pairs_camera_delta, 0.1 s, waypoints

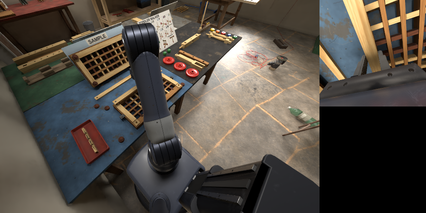R -144 -160 828, 0 57 82, 74 56 -38, 32. Base. Head -46 56. Camera 664, 0 -56 -83

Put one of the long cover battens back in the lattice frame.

position x=-1 y=+2 z=+2 rotation rx=+0.2 ry=-0.1 rz=-0.2 grip=-13 | base forward=+0 left=+0 turn_left=+0.0 | head pan=-0.6 tilt=+0.0
